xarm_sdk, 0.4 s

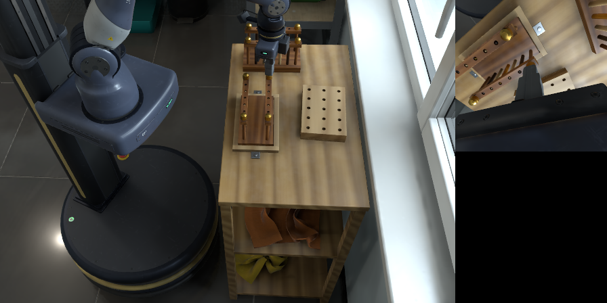R 396 260 135, 0 0 -100, -14 99 0, 0. Base. Camera 749 -577 992, -31 51 -80, 88 47 -4
arm.set_servo_cartesian([396.4, 259.7, 135.2, -179.9, 0.1, -172.2])
arm.set_gripper_position(0)
base.move(0.0, 0.0, 0.0)

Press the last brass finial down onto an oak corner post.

arm.set_servo_cartesian([394.0, 257.4, 119.2, -179.9, 0.1, -172.2])
arm.set_gripper_position(3)
base.move(-0.1, 0.1, 0.0)
